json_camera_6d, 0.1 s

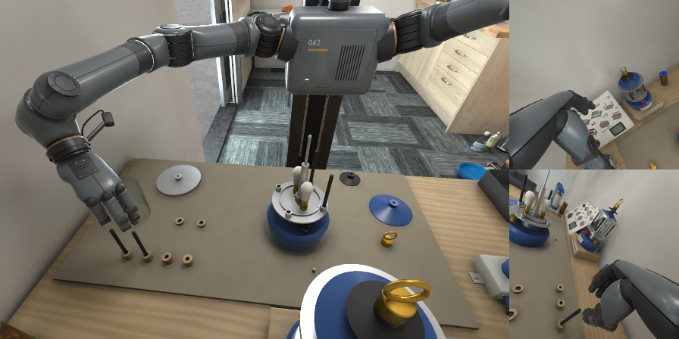R -258 90 492, 10 81 58, 71 35 -61, 30, tips 17 24 124, 26 70 125, 6 70 124, -13 40 67. L 324 -167 274, 2 75 67, 8 -67 74, 96, tips 17 13 122, 29 -106 123, 6 -107 125, -18 -107 121. Base. Camera 562, -2 -75 -66
{"right": {"position": [-0.258, 0.090, 0.492], "rotation": [0.699, -0.476, 0.534, 0.708, 0.352, -0.613], "gripper": 0.030, "thumb": [0.017, 0.024, 0.124], "index": [0.026, 0.070, 0.125], "middle": [0.006, 0.070, 0.124], "ring": [-0.013, 0.040, 0.067]}, "left": {"position": [0.324, -0.167, 0.274], "rotation": [-0.996, -0.042, 0.074, 0.083, -0.666, 0.742], "gripper": 0.096, "thumb": [0.017, 0.013, 0.122], "index": [0.029, -0.106, 0.123], "middle": [0.006, -0.107, 0.125], "ring": [-0.018, -0.107, 0.121]}, "base": [0.000, 0.000, 0.000]}

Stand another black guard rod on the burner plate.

{"right": {"position": [-0.258, 0.104, 0.506], "rotation": [0.699, -0.476, 0.534, 0.708, 0.352, -0.613], "gripper": 0.030, "thumb": [0.017, 0.023, 0.124], "index": [0.025, 0.070, 0.125], "middle": [0.006, 0.070, 0.124], "ring": [-0.013, 0.040, 0.066]}, "left": {"position": [0.324, -0.167, 0.274], "rotation": [-0.996, -0.042, 0.074, 0.083, -0.666, 0.742], "gripper": 0.096, "thumb": [0.017, 0.013, 0.122], "index": [0.029, -0.106, 0.123], "middle": [0.006, -0.107, 0.125], "ring": [-0.018, -0.107, 0.121]}, "base": [0.000, 0.000, 0.000]}
